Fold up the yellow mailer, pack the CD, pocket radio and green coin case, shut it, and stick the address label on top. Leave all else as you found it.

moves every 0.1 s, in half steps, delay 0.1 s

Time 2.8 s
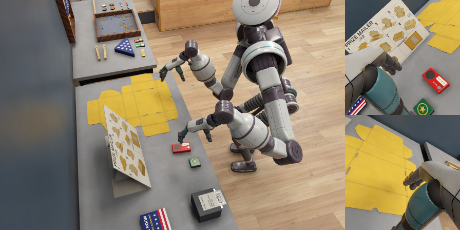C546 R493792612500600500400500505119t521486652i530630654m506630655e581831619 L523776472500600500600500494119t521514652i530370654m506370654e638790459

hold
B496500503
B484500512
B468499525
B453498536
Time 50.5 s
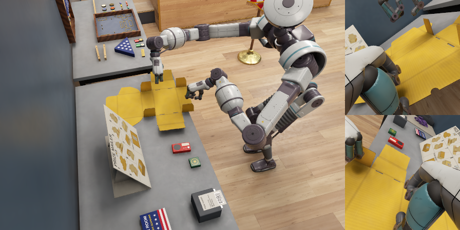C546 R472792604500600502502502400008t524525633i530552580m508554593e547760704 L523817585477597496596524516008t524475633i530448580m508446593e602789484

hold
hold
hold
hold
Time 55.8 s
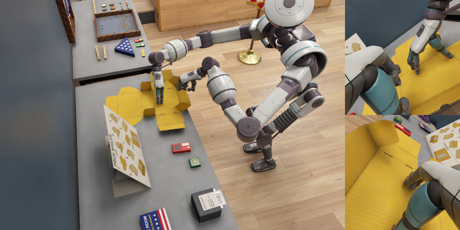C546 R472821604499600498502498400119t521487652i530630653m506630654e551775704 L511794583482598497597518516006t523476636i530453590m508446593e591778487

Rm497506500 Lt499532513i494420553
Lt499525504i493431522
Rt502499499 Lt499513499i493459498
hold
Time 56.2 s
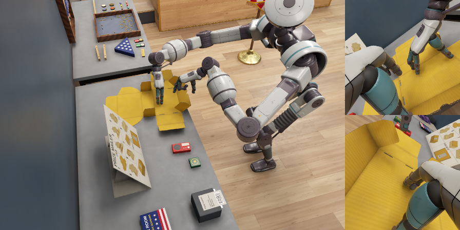C546 R472821604499600498503498400119t521487652i530630653m506630654e551775703 L511794583482598497597518516077t522510653i524378655m508446593e591778487

Rm497507501 Lt500503499i499495498
Rt497500500 Lt500502500
Rt502499500
Rt498500500
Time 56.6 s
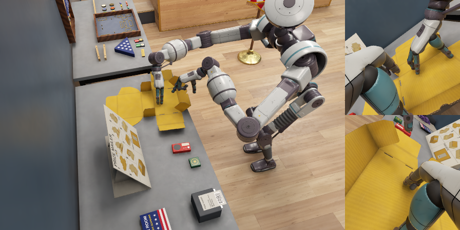C546 R472821604499600497503497400119t520486651i530630653m506630654e551775704 L511794583482598497597518516083t521514652i522374654m508446593e591778487

Rt505499499
Rt503500499
Rt503500500
Rt500502501
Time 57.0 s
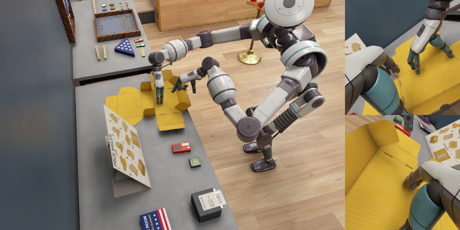C546 R471821604499600497503497400119t521486650i530630653m506630654e552775704 L511794583482598497597518516084t521514652i522374654m508446593e591778487

Rt503501501
Rt499501500
Rt501501500
Rt502501501
hold
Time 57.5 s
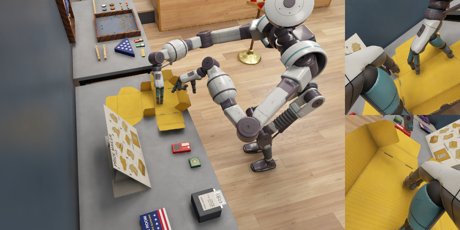C546 R472821604499600497503497400119t521486651i530630653m506630655e552775704 L511794583482598497597518516083t521514652i522374654m508446593e591778487

Rt505502501
Rt504503501
hold
Rt504504501
hold
Rt504505501
Rt504506501
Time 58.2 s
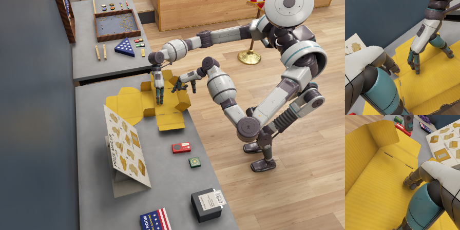C546 R471821604499600498503498400119t522487651i530630653m506631654e551775704 L511794583482598497597518516083t521514652i522374654m508446593e591778487

hold
Rt504506501
Rt503504501
Rt503502500m498504500
R501532494t501510503i500498500m499500500
R501494494t499513502i500495501m500495500
R499446494t499516502i500493501m500491501
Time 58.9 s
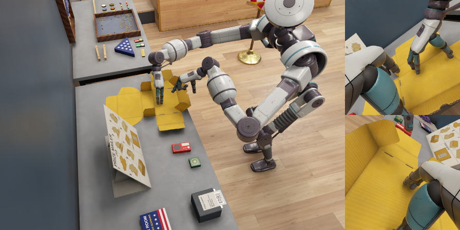C546 R471821604499600498503498400119t523488651i530629654m506631654e551774703 L511794583482598497597518516083t521514652i522374654m508446593e591778487

R499398496t499515501i500491501m501488501e480446499
R498372502t499510500i500490500m500488500e479436503
R481388520499498504500t499510500i500490500m500489500e483444504
R454416538493494505500t500510500i500490500m500489500
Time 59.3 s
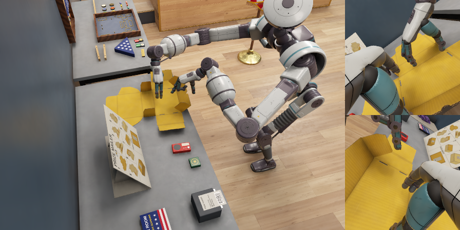C546 R471805603500600502502502400091t522507654i530617655m506619655e548766704 L510794582483598497597518516083t521514652i522374654m508446593e591777487

R424454558489490509500t500510500i500490500m500489500 L498504500
R408486570487488510500t500508500i500490500m500489500
R403500578484486514500t500508500i500490500m500489500
R407502574484486514500t500507500i500489500m500489500 L496500501500502498500
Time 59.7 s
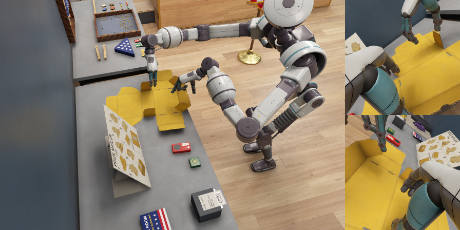C546 R458793613494600495508495400065t521518654i529604655m506604655e546761703 L510795583483598497597518516083t521514652i522374654m508446593e591778487

R439502550490492511500t500508500i500489500m500489500 L467498506499522494500
R473504521t500501500i500489500m500494500 L432496511498546488500
R496502499502500502500t500502500i500495500m500495500 L407496514496560483500e475458503
Rt500502499m500498499 L401494517498562482500e466456514
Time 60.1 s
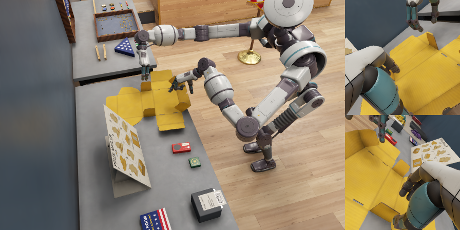C546 R445793624489598486515488402044t521526654i529590655m506591655e544759698 L504794584487599498599513501084t521514652i522374654m508446593e590775487

R500502500t501513497i500493498m500495498 L401496519498564484500
Rt500501500i500498500m500497500 L405502519500562484500
Rt500503500i500497500m500499501 L423532514500550488500
Rt501508499i500494499m500497500 L446568509501534492500
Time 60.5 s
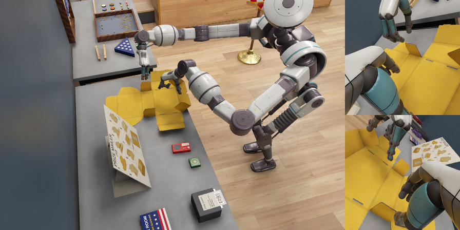C546 R445793623488598487515489402032t522533652i529584654m506587653e544759698 L485794588499600498591500460084t521514652i522374654m508446593e582767492

R500500498t500498500i500502500m500500501 L473598504501518496500
Rm500501500 L490602501e513542508
Rt499493501 L500572502
L502532500
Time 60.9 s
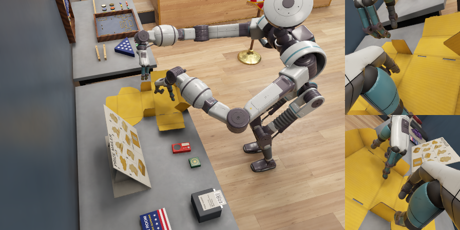C546 R445793623488598487515489402033t522532653i529585654m506586655e544759698 L478810589503600498584496446083t521514652i522374654m508446593e580772498

hold
hold
hold
hold
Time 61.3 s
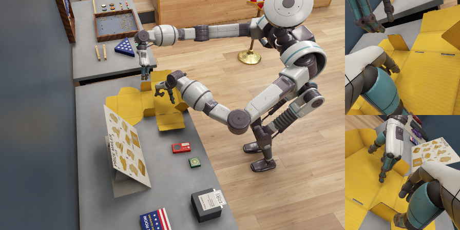C546 R445793623488598487515489402037t521529653i529587654m506587654e544759698 L478814589503600498584497446083t521514652i522374654m508446593e581774498

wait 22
R498516498t500501500m500499500e500500500 L500512500
R495534495t500505500i500496500m500496500 L500524500
R495546495m500495500 L500534500
R495546493502500500500t500504500i500496500m500495500 L500534500
